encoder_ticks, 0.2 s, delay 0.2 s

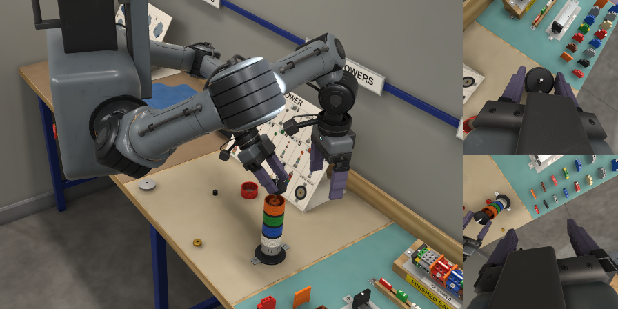R joints -34 137 45 112 -75 34 147, 446 -295 428, 0 0 -100, 0 -100 0, 94. L joints 66 25 -77 121 -65 -45 118, 433 -62 255, 47 -48 -74, -72 -70 0, 55. Torso joints 519. Base. Camera -47 -1212 1160, 24 80 -55, 96 -28 3
1664,3601,2555,3321,1199,2437,3722,94,2795,2338,1169,3425,1313,1532,3390,55,519,0,0,2048

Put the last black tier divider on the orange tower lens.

1663,3601,2555,3321,1199,2436,3722,94,2750,2357,1133,3403,1422,1506,3283,49,519,0,0,2048
